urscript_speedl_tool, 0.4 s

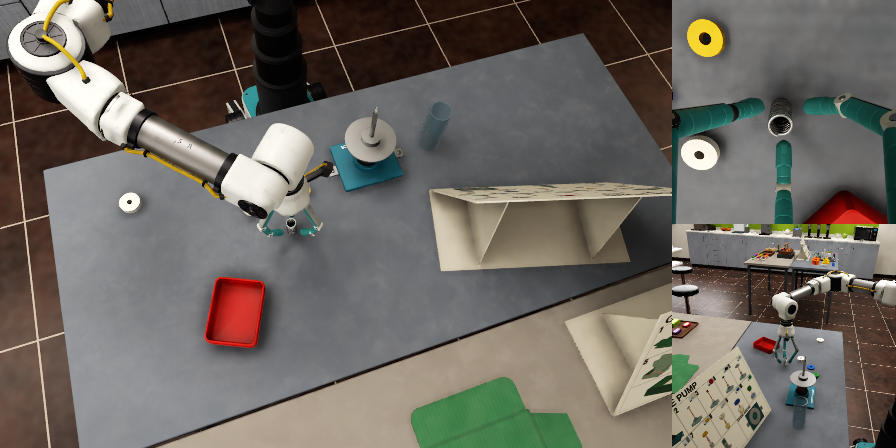R -54 930 370, 0 100 0, 4 0 -100, 41, tips 0 -27 200, 23 13 200, -23 13 200. Base. Camera 1791, 4 93 37, 100 -4 0

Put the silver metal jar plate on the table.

speedl(in_tool([0.001, -0.001, -0.121, 0.00, 0.00, 0.00]), a=5)
rq_move(195)
set_thumb([0.000, 0.000, 0.000])
set_index([0.000, 0.000, 0.000])
set_middle([0.000, 0.000, 0.000])
set_base([0.000, 0.000, 0.000])
